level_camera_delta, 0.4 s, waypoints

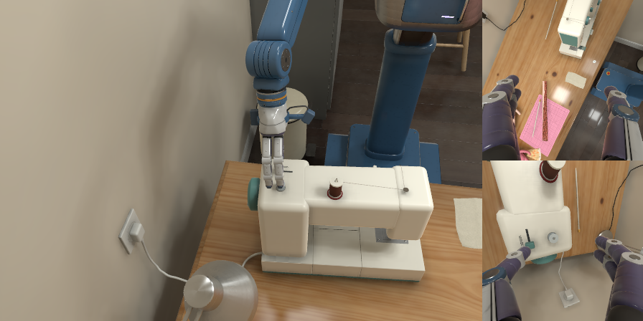R 14 738 609, 2 92 -38, -14 -37 -92, 99, tips 0 -59 145, 12 57 147, -12 57 147. L 583 547 664, -36 90 -24, -17 19 97, 126, tips 0 75 145, 12 -74 147, -12 -74 147. Camera 1099, -7 76 65, 100 9 0

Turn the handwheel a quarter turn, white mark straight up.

R439528537499499477499t500500501i500500500m500500500 L499500500500500500500
